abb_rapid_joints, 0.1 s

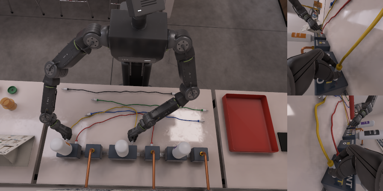R joints 18 51 -45 48 -41 49 18, 467 -418 41, 60 0 -80, 1 100 1, 5, tips 13 26 105, 13 50 105, 6 38 53, -8 36 47, -18 35 42. L joints 28 24 -75 81 12 -21 -23, 464 -4 41, 60 2 -80, -4 100 0, 3, tips 12 -29 105, 13 -53 106, 6 -37 53, -8 -34 48, -18 -34 44. Torso joints 869. Base. Camera 723 -6 1381, -40 4 -92, -3 100 6
T_ROB_R: MoveAbsJ [18.5,50.9,-44.8,48.4,-41.1,49.1,18.3], vmax, fine, tool0;
T_ROB_R: g_MoveTo 5.5;
T_ROB_R: Set_thumb [12.5,25.9,104.7];
T_ROB_R: Set_index [13.1,50.0,105.2];
T_ROB_R: Set_middle [5.6,38.0,52.9];
T_ROB_R: Set_ring [-8.0,35.8,47.2];
T_ROB_R: Set_little [-18.3,35.2,42.3];
T_ROB_L: MoveAbsJ [27.9,24.1,-75.1,81.0,12.3,-20.9,-23.2], vmax, fine, tool0;
T_ROB_L: g_MoveTo 3.2;
T_ROB_L: Set_thumb [12.4,-29.3,105.2];
T_ROB_L: Set_index [13.0,-52.7,105.7];
T_ROB_L: Set_middle [5.8,-37.3,53.1];
T_ROB_L: Set_ring [-8.3,-34.4,47.7];
T_ROB_L: Set_little [-18.3,-34.0,43.5];
Set_torso [869.4];
Set_base [0.0,0.0,0.0];

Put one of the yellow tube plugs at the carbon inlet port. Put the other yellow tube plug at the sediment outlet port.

T_ROB_R: MoveAbsJ [20.5,49.7,-45.5,46.1,-42.0,49.7,18.6], vmax, fine, tool0;
T_ROB_R: g_MoveTo 0.0;
T_ROB_R: Set_thumb [13.3,34.3,101.8];
T_ROB_R: Set_index [14.0,42.1,102.4];
T_ROB_R: Set_ring [-8.1,36.0,47.1];
T_ROB_R: Set_little [-18.1,35.3,42.2];
T_ROB_L: MoveAbsJ [29.5,23.6,-76.0,79.3,13.9,-20.2,-23.6], vmax, fine, tool0;
T_ROB_L: g_MoveTo 0.0;
T_ROB_L: Set_thumb [13.8,-42.8,100.6];
T_ROB_L: Set_index [14.6,-41.5,103.0];
T_ROB_L: Set_middle [5.8,-37.4,53.1];
T_ROB_L: Set_ring [-8.3,-34.5,47.4];
T_ROB_L: Set_little [-18.0,-34.0,43.5];
Set_base [-0.1,0.0,0.0];
